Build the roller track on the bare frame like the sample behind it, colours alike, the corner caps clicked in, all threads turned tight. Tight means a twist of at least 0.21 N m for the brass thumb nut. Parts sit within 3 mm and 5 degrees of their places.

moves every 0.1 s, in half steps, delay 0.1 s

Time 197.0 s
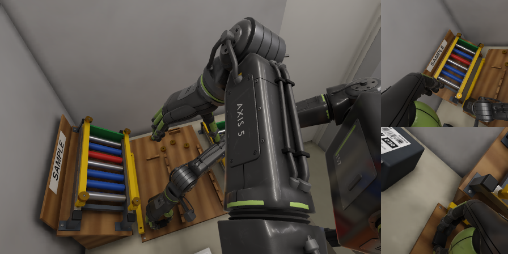C544 R466690322500600500406500466021t515528625i524564626m507565625r490541566l479539559e548631379 L497580325500600501595500470096t515512623i521394624m504394625r487393622l472396602e519557245

Rt501510498i499496499m499498499r500500499l500500499
Rt502520494i499491497m499494497r500500497l500500498
Rt502524492i498489496m500490496l501500497
Rt502522492i498488496r500500497
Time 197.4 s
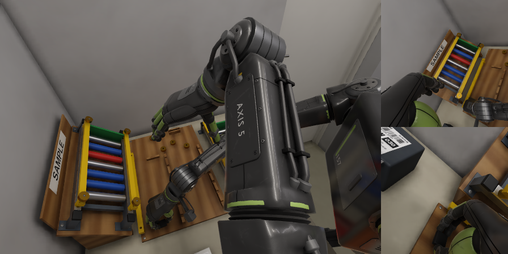C544 R466690322500600500406500466020t515529624i524564626m506565625r490540565l479539558e548631379 L497580325500600501595500470096t515512623i521394624m504394625r487393622l472396602e519557245

R511482506i498487496m500489496r500500497l501501497
R529458511e501484543
R546440526r500500497l500500498e506478569
R560436543l500500498
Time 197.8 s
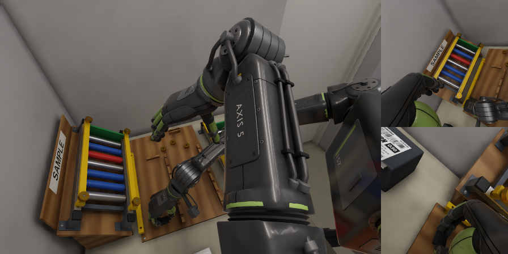C544 R470684324500600500406500466018t515530624i524563625m507564625r490540561l479540555e548629383 L497580325500600501595500470096t515512623i521394624m504394625r487393622l472396602e519557245

R565442563t502522493r500501497l500500498
R564454577
R559468585r500501498l500501498
R555480591e551486587
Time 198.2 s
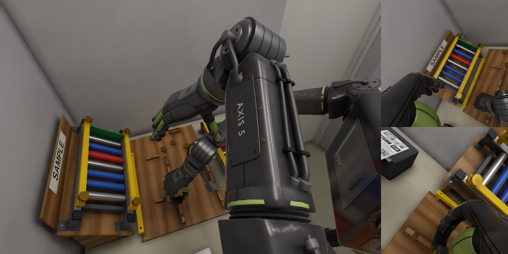C544 R481674336499600500406499466018t515530624i524563625m507564625r490541558l479540553e555627403 L497580325500600501595500470096t515512623i521394624m504394625r487393622l472396602e519557245

R554486594499502498500
R554486594r499501499l500501499
R554486594
R554486594
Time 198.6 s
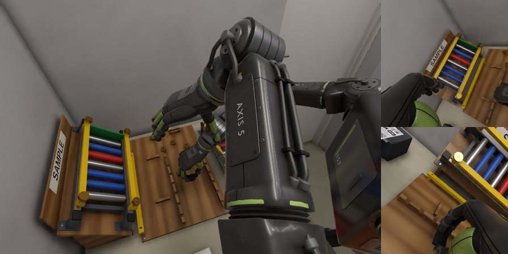C544 R494670359499600500406499467018t515530624i524563625m507564625r490542556l478541551e568624422 L497580326500600501595500470096t515512623i521394624m504394625r487393622l472396602e519557245

R554486592
R552486593e576472554
R552486593502502499500e581468550
R552486593
